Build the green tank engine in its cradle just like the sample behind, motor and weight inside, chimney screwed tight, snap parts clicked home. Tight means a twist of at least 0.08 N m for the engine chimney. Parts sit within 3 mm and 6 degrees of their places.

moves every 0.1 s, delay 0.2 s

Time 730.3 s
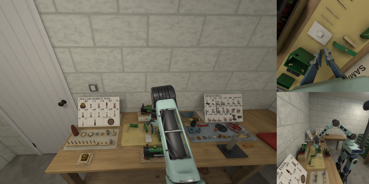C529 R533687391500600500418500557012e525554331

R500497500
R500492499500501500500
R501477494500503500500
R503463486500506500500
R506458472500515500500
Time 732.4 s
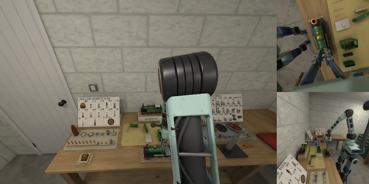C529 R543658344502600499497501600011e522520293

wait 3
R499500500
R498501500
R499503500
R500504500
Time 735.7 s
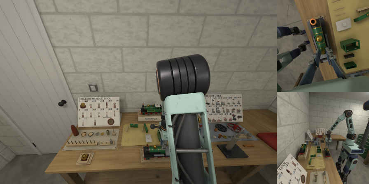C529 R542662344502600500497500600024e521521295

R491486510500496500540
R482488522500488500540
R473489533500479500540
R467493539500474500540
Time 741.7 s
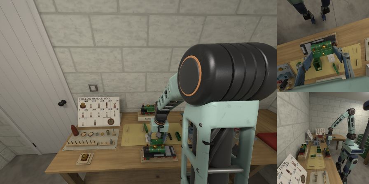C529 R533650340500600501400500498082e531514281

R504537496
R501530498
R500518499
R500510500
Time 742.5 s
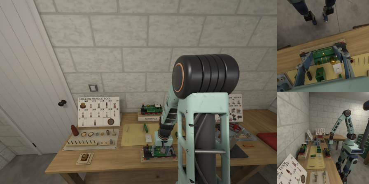C529 R536668335500600500400500497082e531520295

hold
R500500500
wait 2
R500500501
R500500502500499500500
R500501503
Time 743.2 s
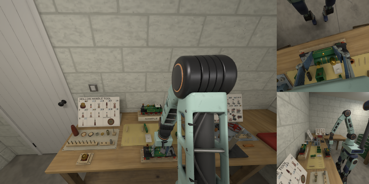C529 R536669335500600500400500497082e531520296

R500503502
R500504500
R500504500
R500504500
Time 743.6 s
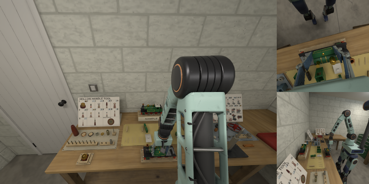C529 R536670336500600500400500496082e531521297

R500505500
hold
R500500500
hold
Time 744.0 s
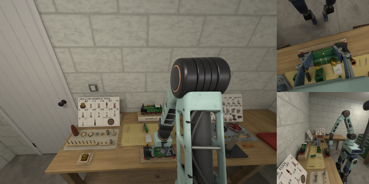C529 R536671336500600500400500496082e532522298

hold
hold
hold
hold
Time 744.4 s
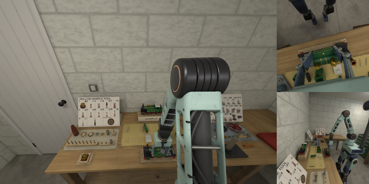C529 R536671336500600500400500496082e531522298

R500500500500500500510
R500500500500500500507
hold
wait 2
R500489500
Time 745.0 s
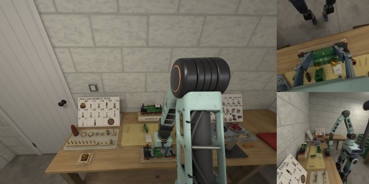C529 R536671336500600500400500496090e532522298

R500473500500500500506
R499467503500501500500
R498471508500503500500
R496476516500508500500
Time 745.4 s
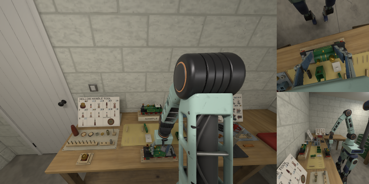C529 R536662337500600500400500497096e531517290

R494478524500513500500
R491487536500521500500
R488498549500529501500
R486508556500533501500
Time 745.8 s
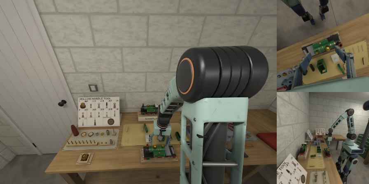C529 R532653351500600500403500524096e529517289

R486514556500534500500
R486519556501535500500
R486522556501534501500
R486524555501533501500
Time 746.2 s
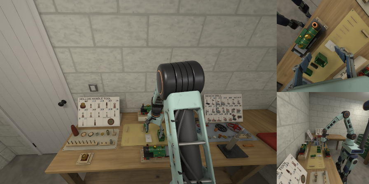C529 R527658372500600499424501565096e521529308

R486526555502533500500
R488526548502529500500
R490524541502524500500
R494519529502516500500
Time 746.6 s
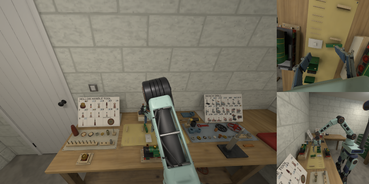C529 R521669395500600499463501593096e514547325

R495514518502508501500
R498509508
R501506502501500500500
R501504500
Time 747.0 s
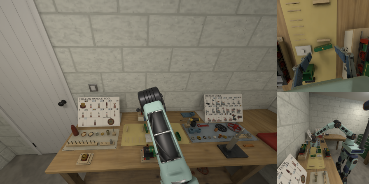C529 R519676404500600500478500597096e512557330

hold
R500501500
R500501500
hold
hold
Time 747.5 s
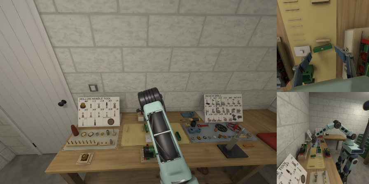C529 R519677404500600500478500597096e512558331

hold
R500509500
R500517500
R500518500
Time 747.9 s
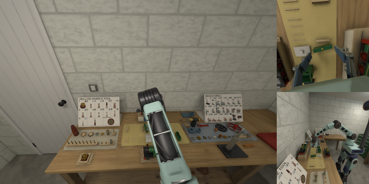C529 R519678404500600500477500597096e512559331

R500514500
R500508500
hold
hold
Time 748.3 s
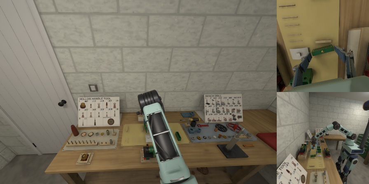C529 R519685404500600500478500597096e512562333

R500500500500500500476
hold
hold
hold
hold
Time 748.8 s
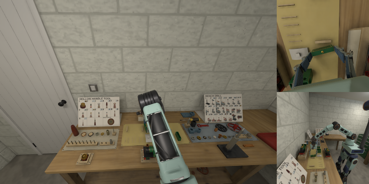C529 R519685404500600500478500597083e512562333

hold
hold
hold
R500497500
